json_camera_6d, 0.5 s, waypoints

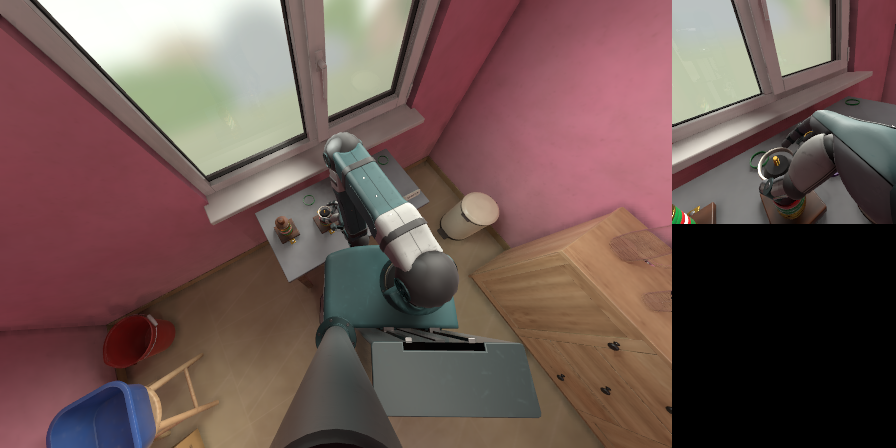R -43 -53 982, -75 -4 66, 34 -88 34, 37, tips 16 11 125, 15 82 125, 6 44 71. Camera 1024, 0 -36 -93
{"arm": {"position": [-0.043, -0.053, 0.982], "rotation": [-0.563, -0.479, -0.674, 0.337, -0.877, 0.342], "gripper": 0.037, "thumb": [0.016, 0.011, 0.125], "index": [0.015, 0.082, 0.125], "middle": [0.006, 0.044, 0.071]}}

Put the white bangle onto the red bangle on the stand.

{"arm": {"position": [-0.043, -0.035, 1.031], "rotation": [-0.562, -0.479, -0.674, 0.335, -0.877, 0.343], "gripper": 0.034, "thumb": [0.016, 0.013, 0.125], "index": [0.015, 0.081, 0.125], "middle": [0.006, 0.044, 0.071]}}
